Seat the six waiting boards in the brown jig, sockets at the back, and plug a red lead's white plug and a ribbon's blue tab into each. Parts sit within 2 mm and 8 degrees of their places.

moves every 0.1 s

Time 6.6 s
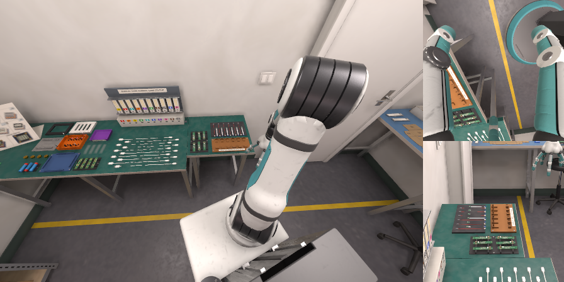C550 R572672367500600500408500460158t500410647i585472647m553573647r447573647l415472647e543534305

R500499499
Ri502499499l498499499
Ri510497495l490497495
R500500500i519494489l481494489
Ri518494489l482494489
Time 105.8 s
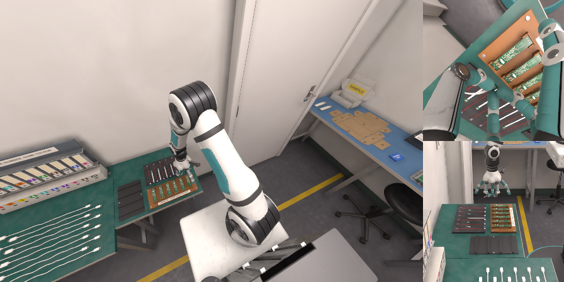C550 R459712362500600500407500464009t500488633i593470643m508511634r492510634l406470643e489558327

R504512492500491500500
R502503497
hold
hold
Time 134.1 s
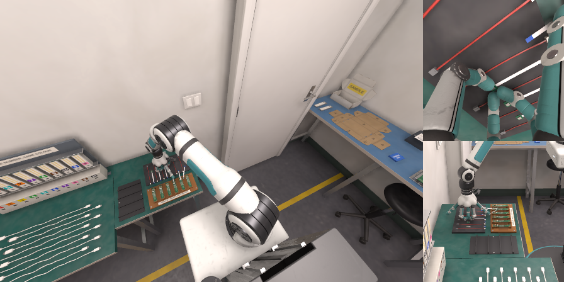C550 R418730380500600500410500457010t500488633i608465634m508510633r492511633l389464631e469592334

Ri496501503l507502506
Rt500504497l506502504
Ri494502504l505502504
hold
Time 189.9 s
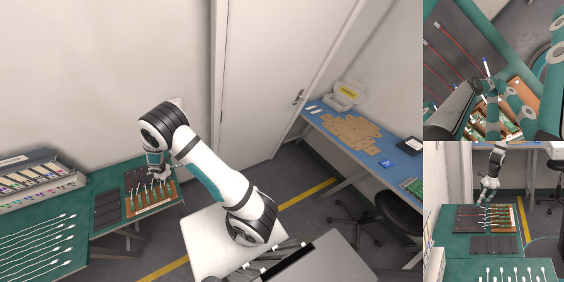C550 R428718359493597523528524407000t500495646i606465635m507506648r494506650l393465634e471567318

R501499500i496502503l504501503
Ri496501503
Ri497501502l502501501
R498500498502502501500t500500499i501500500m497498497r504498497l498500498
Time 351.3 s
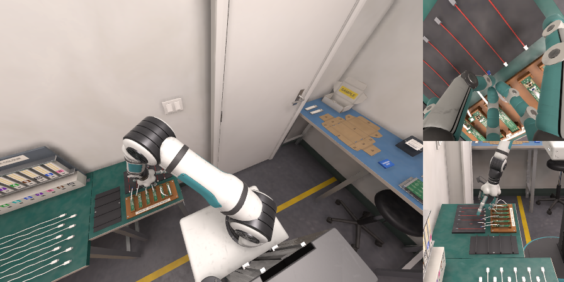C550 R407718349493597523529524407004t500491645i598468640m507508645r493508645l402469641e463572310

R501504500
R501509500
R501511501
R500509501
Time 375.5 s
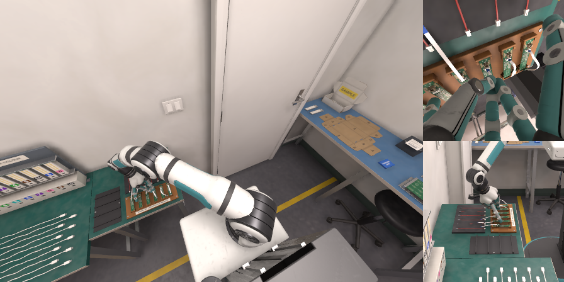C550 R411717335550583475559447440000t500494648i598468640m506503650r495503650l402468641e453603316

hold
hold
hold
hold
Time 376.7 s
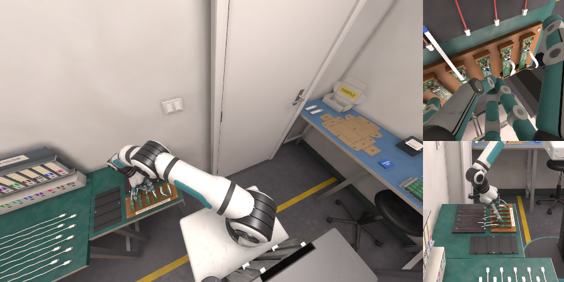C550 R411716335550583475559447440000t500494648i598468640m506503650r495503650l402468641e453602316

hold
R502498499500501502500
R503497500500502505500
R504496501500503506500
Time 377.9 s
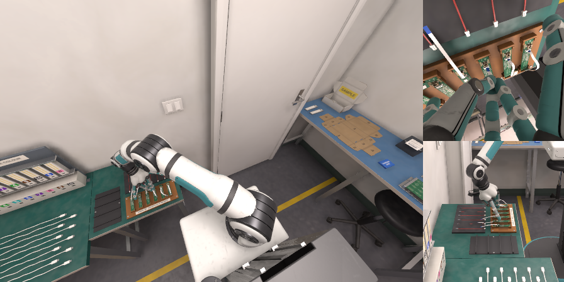C550 R411715336542587473561451438000t500494648i598468640m506503650r495503650l402468641e455596317

hold
R502500499
R502501498
hold
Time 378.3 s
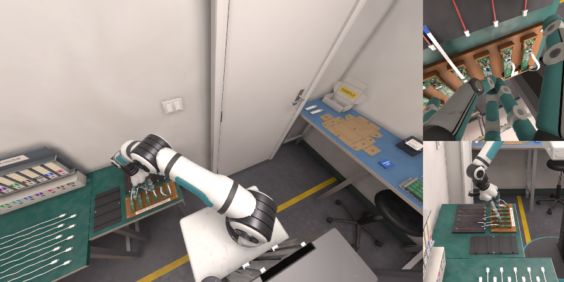C550 R411716336542587473561451438000t500494648i598468640m506503650r495503650l402468641e455596317

R502500498
R502501497
hold
R502500498
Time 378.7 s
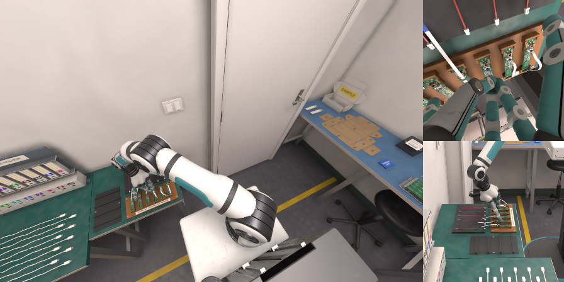C550 R411716335542587474561451438000t500494648i598468640m506503650r495503650l402468641e455596316

R502500498
R502500498
hold
hold
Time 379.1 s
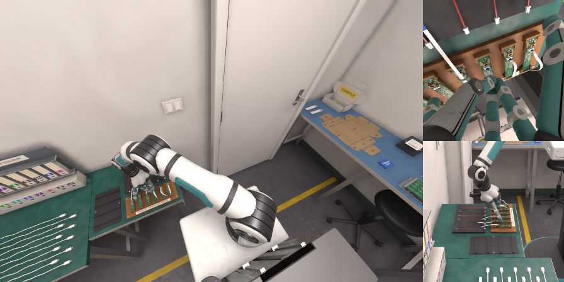C550 R412717335542587474561451438000t500494648i598468640m506503650r495503650l402468641e455596316

hold
R502501499
R502503498
R502503498500503501500
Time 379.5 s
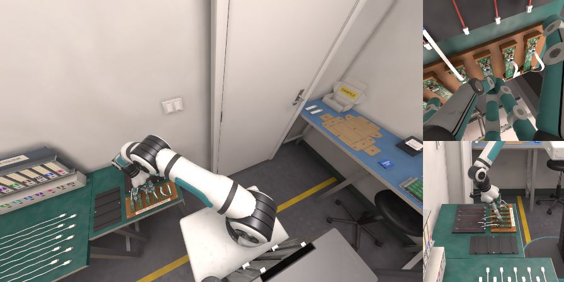C550 R412718334542587473561451437000t500493649i598468640m506504650r495503650l402468641e455596316

R502502499500506502500
R502501500499508502500
R502500500499509502500
R502500500500509503500
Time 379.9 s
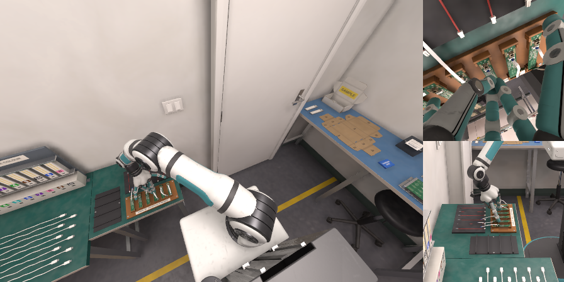C550 R412719334536588468555452432000t500494648i598468640m506504650r495503650l402468641e456595318

R503500500500509503500
R502500501500509503500
R502500501500510503500
R502500501500510503500
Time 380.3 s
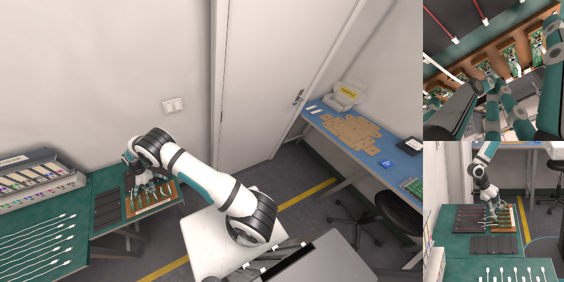C550 R412720334528589464547455424000t500494648i598468640m506504650r495504650l402468641e458592320

R502500501500509503500
R502500501500509503500
R502501501500509503500
R502500501
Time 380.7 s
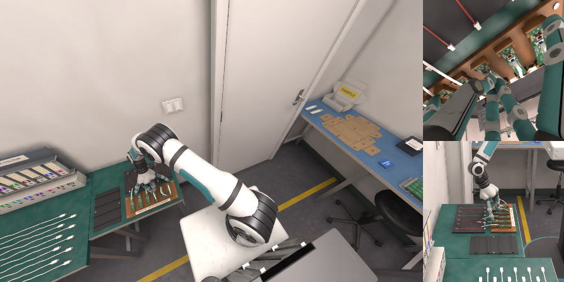C550 R412720335518590460537456418000t500494648i598468640m506504650r495504650l402468641e460590322

R501499500500502500500
hold
hold
hold
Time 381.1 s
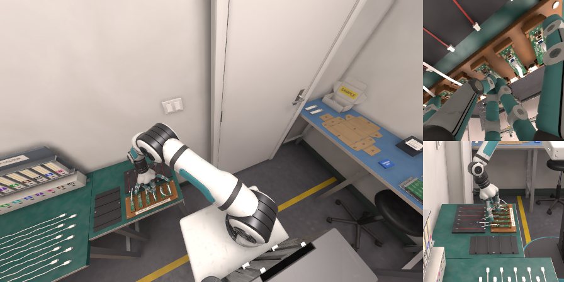C550 R412720335518590460536456417000t500494648i598468640m506504650r495504650l402468641e461590323

hold
hold
hold
hold
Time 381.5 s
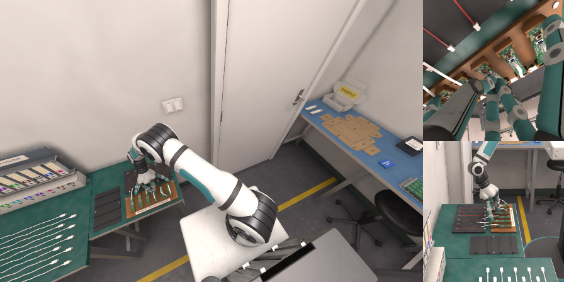C550 R412720335518590460536456417000t500494648i598468640m506504650r495504650l402468641e461590323

R502501500
R502503500
R501504500
R501505499
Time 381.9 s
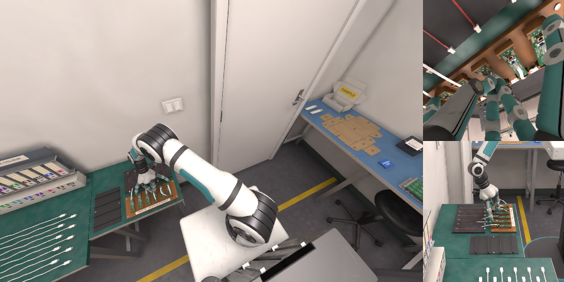C550 R412721335517590460536456418000t500495647i598468640m506505651r495504650l402469641e460590323

R501505499
R502506499
R502506498
hold
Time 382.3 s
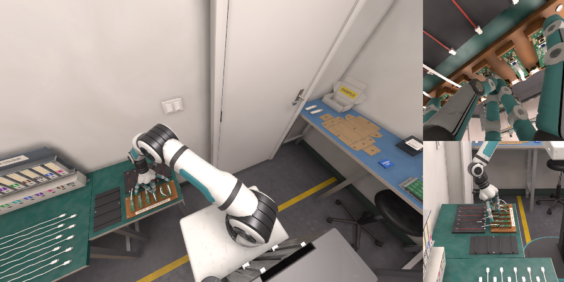C550 R411722336517590460536457417000t500497647i598469640m506506651r495505651l402469640e460591323

hold
hold
R502502498
R502499497
R502497497
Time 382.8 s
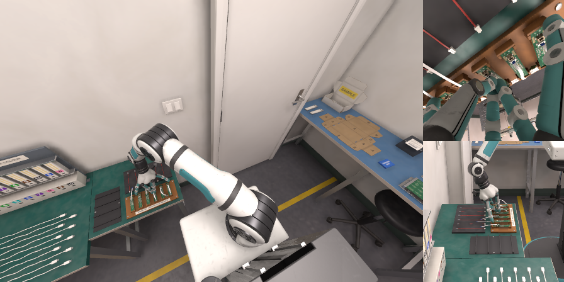C550 R412721335517590460536456417000t500496647i598469640m506505651r495505651l402468640e460590323

R503495496
R504494495
R504496494501500501500
R503497494503500502500t500502497i503498498m495496497r505497497l496499498
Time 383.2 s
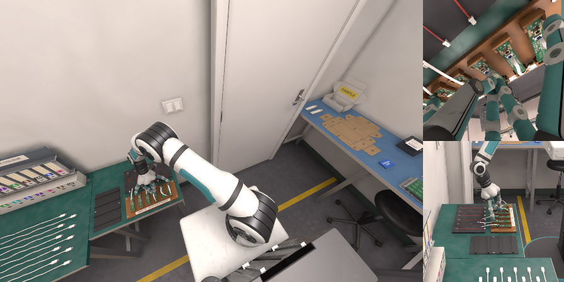C550 R413720333517591461536458417000t500495648i598469640m506505651r494505651l402468640e461587322

R503497495505500502500t500493499i509497494m501504498r499504498l490497493
R503497497506500502500t500487499i511496492m505510497r495510497l488496491
R503498497506500503500t500497500i510497492m498502496r500504498l489496491
Ri507498494m499502497r500504497l493498494
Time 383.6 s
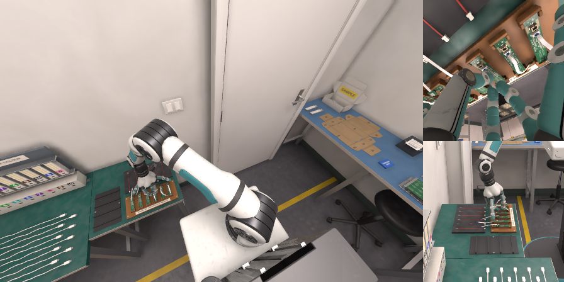C550 R414719332513594469537466414008t500487647i609464632m507509647r493509648l389464631e462582319

Rt500500501m501502499r499503498
Rt500494500m503506500r497505499
Rt500490499m505508500r495508500
Rt500489499m506509500r494509500
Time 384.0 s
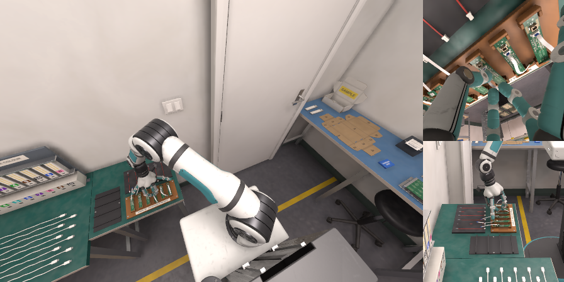C550 R414719332513594469537466414020t500481646i612464630m510514646r489514646l387463629e462582319

Rt500493500
R501498500t500495501r497504501
R501498500501500500500
R501498499503500501500
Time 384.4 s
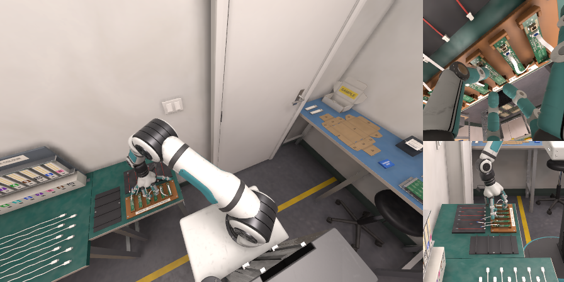C550 R413719332513594470538467413032t500476647i612464630m514519646r486520647l387463629e462581318

R502497497505500502500
R502495497506500503500
R502494498506500503500
R502490498506500503500t500501500
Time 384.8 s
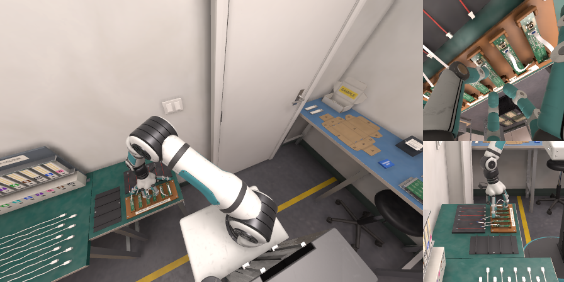C550 R414717331509597478539476411033t500475647i612464630m514519646r486520647l387463629e463576315

R502486498506500503500
R502484498507500503500
R502485498506500502500
R501490499503499501500
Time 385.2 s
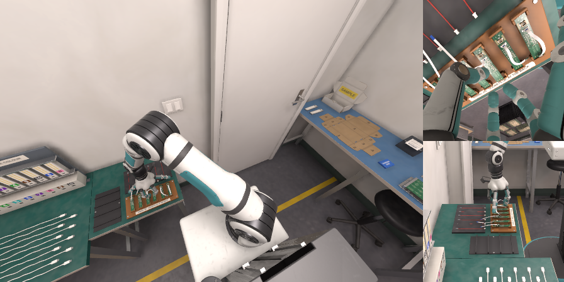C550 R414711331506599487539486409032t500476647i612464630m514519646r486520647l387463629e466568311

hold
R501499500
hold
hold
B500501500
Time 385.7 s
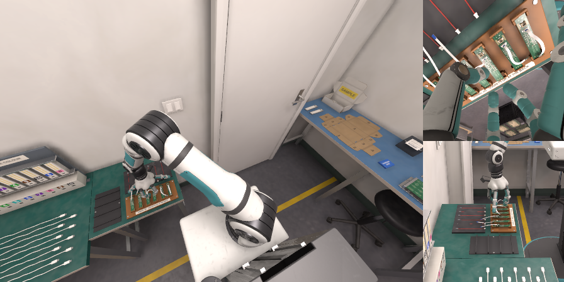C550 R414711331506599487540486409032t500476647i612464630m514519646r486520647l387463629e466568311

B500507500
B500519500
B500532499
R498500498501500500500 B500542499
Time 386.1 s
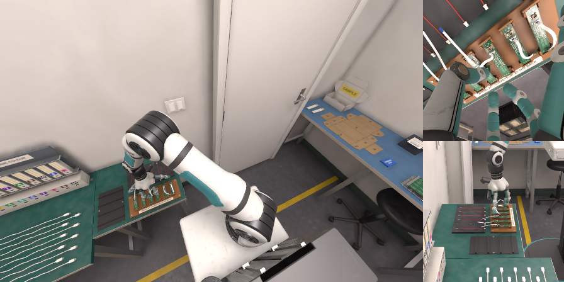C550 R413711331505599487540486409032t500476647i612464630m514519646r486520647l387463629e464568310

B500546499
B500546499
B500542499
B500533500
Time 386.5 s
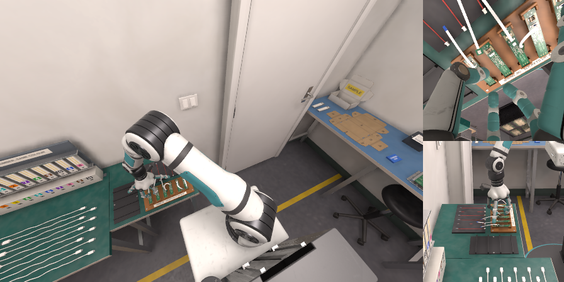C550 R414711331506599488540487409032t500476647i612464630m514519646r486520647l387463629e467568311

B500521500
B500508500
hold
hold
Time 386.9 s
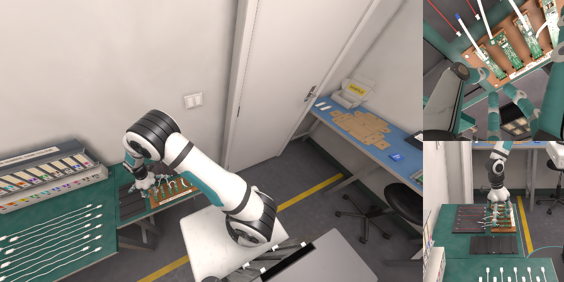C550 R415711332506599488540487409032t500476647i612464630m514519646r486520647l387463629e468567311

hold
hold
R500500499
hold
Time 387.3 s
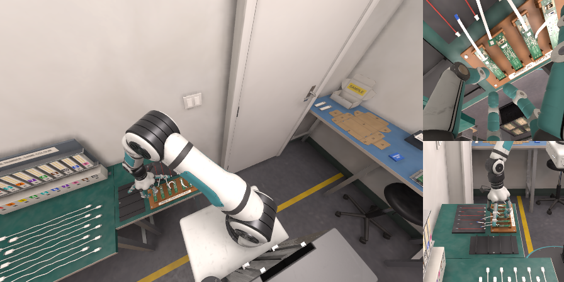C550 R414711331506599488540487409032t500476647i612464630m514519646r486520647l387463629e466568311

hold
R511501521508499504500t500502500m500499501r502498500
R519504542516498507500t500505500m498497501r504495500
R521504546517498508500t500505500m497496500
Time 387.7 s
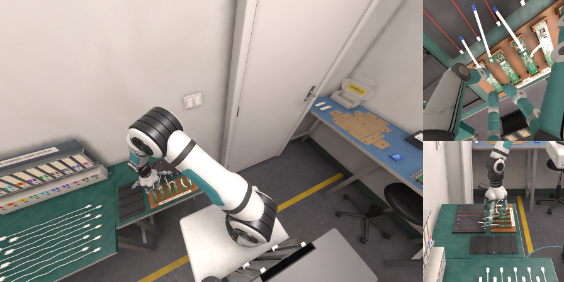C550 R418712341500600500542499409029t500478647i612464630m514519647r487518647l387464629e469566313

R520503543517499508500t500502499m499498499r501498499
R516507535514499507500t500505498i497501503m497496498r503496498l502501502
R511515524510499505500t500501499i501500500m499499499r501499499l501500500
R507516514506499503500t500504499i498500502m498497499r502497499l502500502
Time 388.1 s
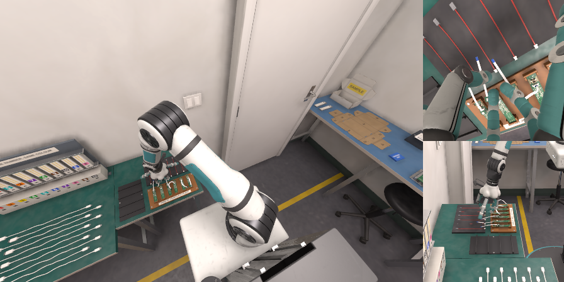C550 R423716357490598519543521412019t500483645i612464630m511515646r490514646l388464630e471566317

R504508505i496501504l505501505
Rr502498499l506502505
Rt500497501i503499497m501501501r499502501l498499498
R501498500501500500500
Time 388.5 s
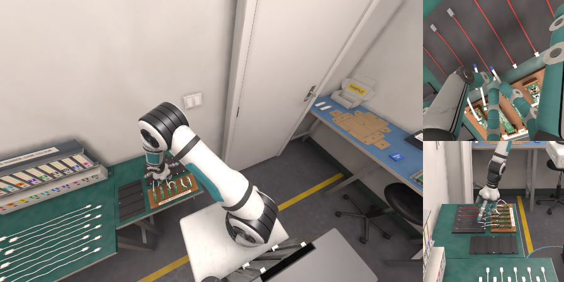C550 R424719358489597521543524413015t500485645i609465633m510513645r491512645l392465634e471567318

Rm501501501
Rt500499501
Rl499500499
R502502499
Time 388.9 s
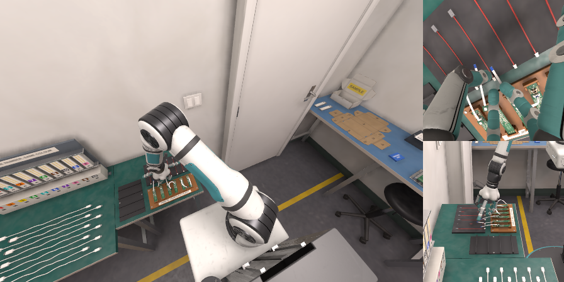C550 R424718358489597522543524413020t500482646i613463629m511514646r490514646l388463630e471567318

R502508499
R502512498
R502513498
R502511499
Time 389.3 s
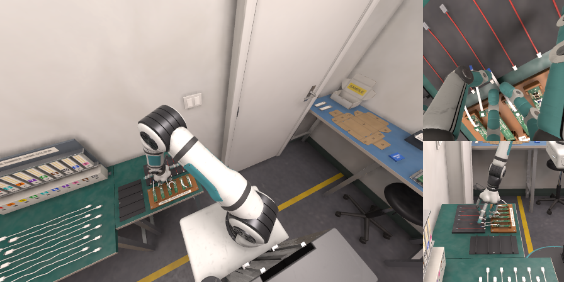C550 R425723358489597522543524413020t500482647i613463629m511514646r490514646l387463629e469571319

R502509500
R501506500
hold
hold
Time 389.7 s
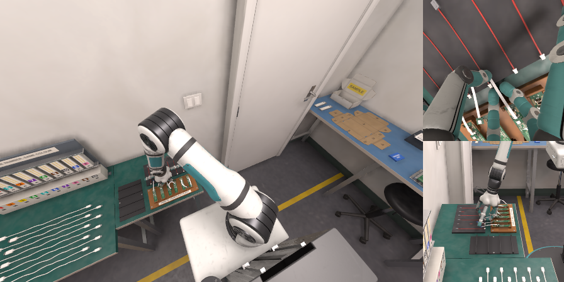C550 R425727358489597522543524413020t500482647i613463629m511514646r490514646l387463629e468573320

hold
Rt500504500m498498500r502497500
Rt500502499m499500500r501499500
Rt500505497i496501504m497497498r502497498l505502504
Rt500504498i494502505m497497498r502497498l506502505
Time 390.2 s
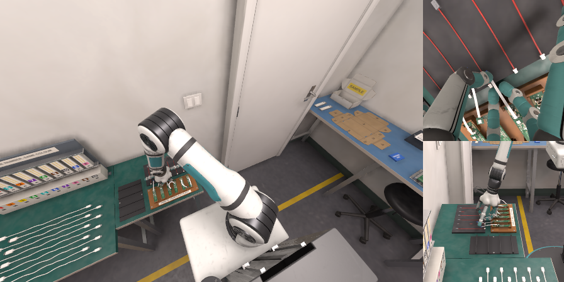C550 R425727358489597522543524413016t500485646i613463629m510513646r491513646l387463629e468573320

Ri494502505l506502505
Ri495502505l506502504
Rt500497502i505498495m501502502r498502502l495498496
Rr498502501
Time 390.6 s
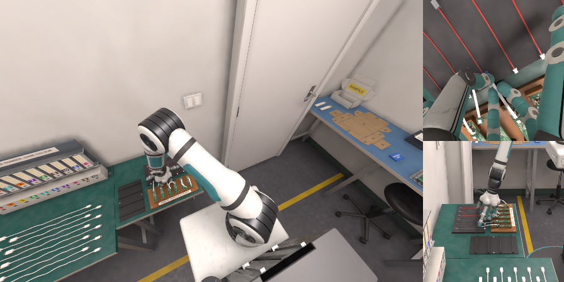C550 R425727358489597522543524413010t500487645i607465634m508511645r492511645l394465634e468573320

Rt500501500i502499498m499499500r501499500l497499498
Rt500499500i503499498m500501500r499501500l498500498
R502497500t500502499i500500501m499498499r501499500l500501500
R502494500t500499501i502500499m500500501r500501501l498499498
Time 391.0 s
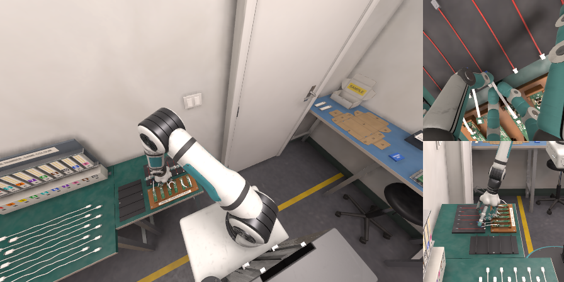C550 R425726358489597522543524413012t500486646i612463630m508511646r491512646l389464631e468573320

R501492499t500501500m500499500r501500500l499499499
R501491499t500503499i498501502m498498499r501498499l504501503
R501492499t500502500i501500499m499498500r501498500l499500500
R502494499t500503501m498497501r502497501
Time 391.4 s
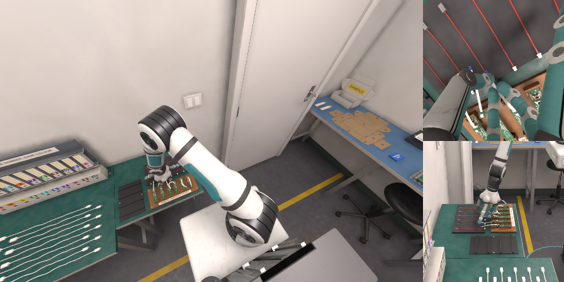C550 R425723358489597522543524413009t500488645i612464630m508510646r492511646l390464631e469570319

R502496499t500503501m498497501
R502496499t500504500m497496500r503496500
R502495498t500505500m495495501r504495499
R501495498t500504500m495494501r505495501
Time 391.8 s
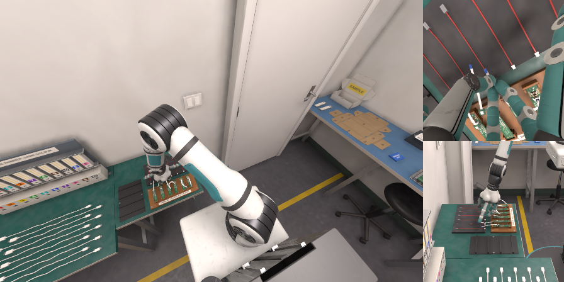C550 R425721357489597522543524413002t500493646i611464631m506507648r494508647l387463629e470569319

R501495499t500505500m494494499r505494501
R501494500t500506500m494494498r506493499
R501493500t500507500m494494497
R502493499t500507497i501499499m495495497r506495497l500500501
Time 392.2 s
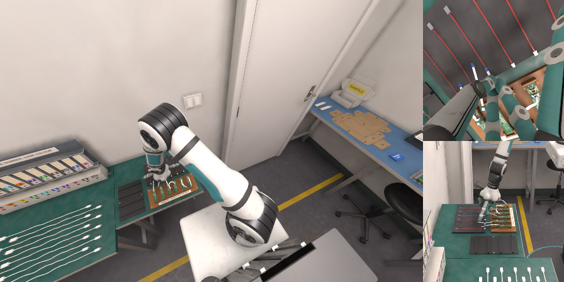C550 R425719357489597522543524413000t500494650i611464631m506505651r494506651l387463629e471567318

R502494499t500509494i499500501m493493495r507493495l504501504
Ri496501503r508492495l506502505
Ri495502504m493493496l506502506
Ri496501504l504501503
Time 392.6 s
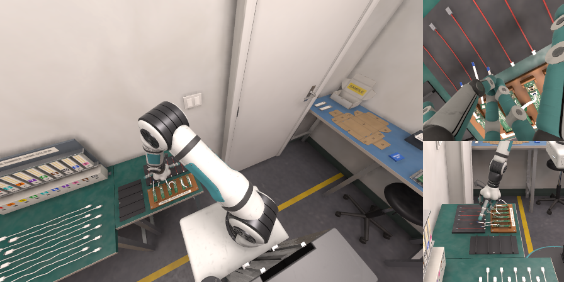C550 R425718357489597522543524413000t500494649i608465633m505504650r494504650l393465634e471566318

Ri494502505
Ri494502505l502501501
Ri496501503l504501503
Ri500500499l505502503
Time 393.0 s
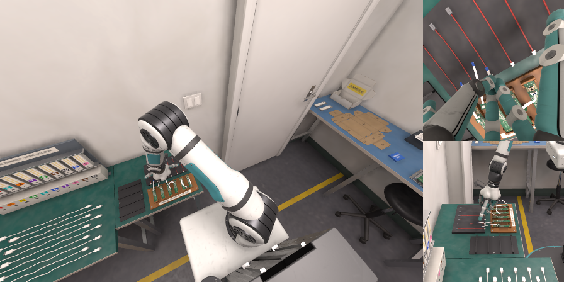C550 R425718357489597522543524413000t500493649i602467639m506503650r494504650l397466637e471567318

Ri502500499l505501503
Ri499500500l503501502
R501497499499500500500i497501502l502501501
R503491498497500498500i498501501
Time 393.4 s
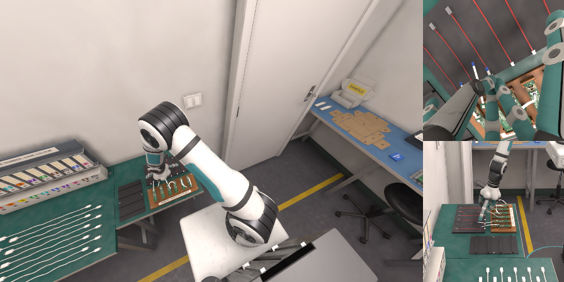C550 R425718357489597521543524413000t500493649i601467639m506503650r494504650l401468640e471566318

R504485497494500497500i497501502
R504488497489500495500
R504494499486500493500
R504497500483500492500
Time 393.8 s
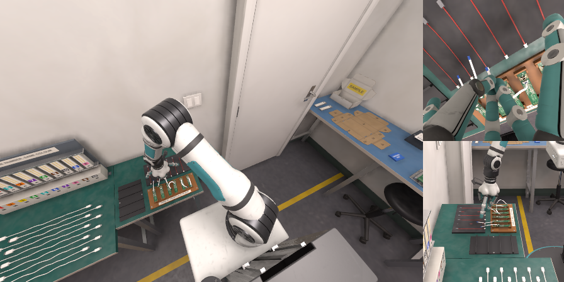C550 R427714356497600507544507410000t500493649i598468641m506503650r494504650l403469641e473565320

R503497500481500491500
R504497500479501491500
R505497499478501490500
R506497499478500490500
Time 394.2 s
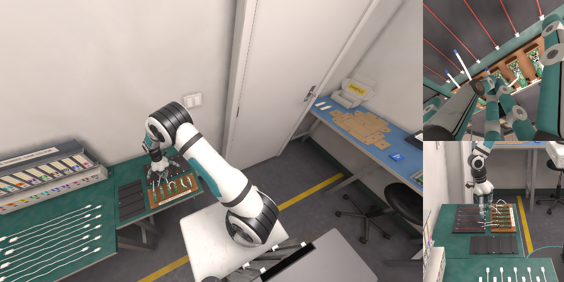C550 R428712355511596475541473413000t500493649i598468641m506503650r494504650l403469641e472575328

R506498498480500491500
R507499495483500492500
R507500491489500495500
R508501489495500498500
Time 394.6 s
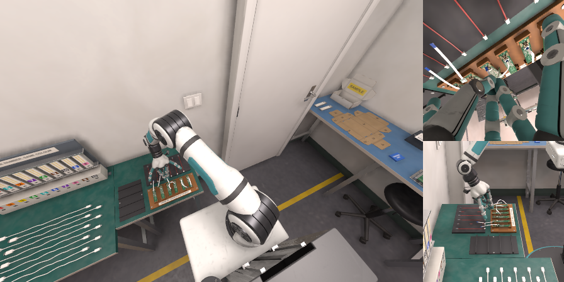C550 R431712352522585453537448423000t500493649i598468641m506503650r494504650l403469640e471586333

R508502488
R507501489
R505500493
hold
